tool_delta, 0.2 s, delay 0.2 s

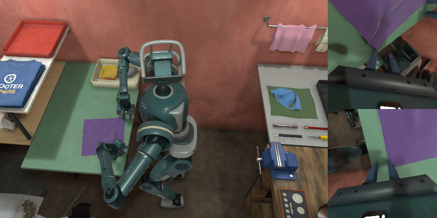R -251 1456 1056, -1 100 0, -100 -1 -2, 27. L -247 1444 821, 40 79 46, 53 -61 60, 27. Base. Camera 2274, -1 79 61, 100 1 0

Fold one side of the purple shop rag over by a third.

R499493468501500497504 L489524471518498516503
